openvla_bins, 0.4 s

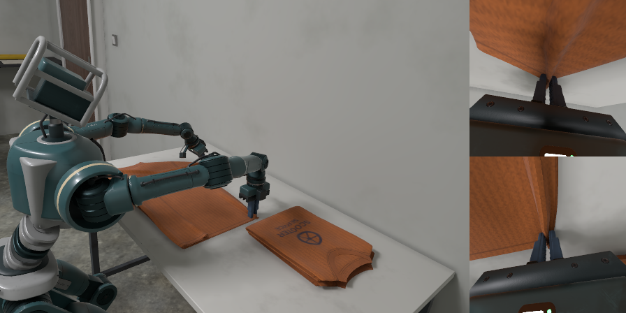R 66 213 1319, -7 93 36, 76 -19 63, 8. L -148 24 1743, 36 67 65, -64 -34 69, 9. Base. Camera 1491, 8 -93 -37

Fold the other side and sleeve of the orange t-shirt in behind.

125 129 125 128 128 128 15 129 128 127 128 128 128 16 128 128 128
